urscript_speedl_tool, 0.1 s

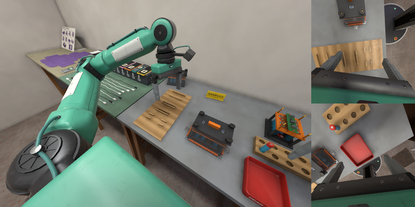R 399 289 59, 0 100 0, 50 0 -87, 110. L 55 258 358, 14 98 -17, -80 1 -61, 110. Base. Head 35 42. Camera 458, 0 67 74, 100 0 0

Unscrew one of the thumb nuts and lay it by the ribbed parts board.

speedl(in_tool([0.000, 0.000, 0.000, 0.00, 0.00, 0.00]), a=5) # right
rq_move(0) # right
speedl(in_tool([0.100, -0.003, -0.009, -0.10, -0.40, 0.61]), a=5) # left
rq_move(0) # left
set_base([0.000, 0.000, 0.00])
set_head([0.00, 0.00])
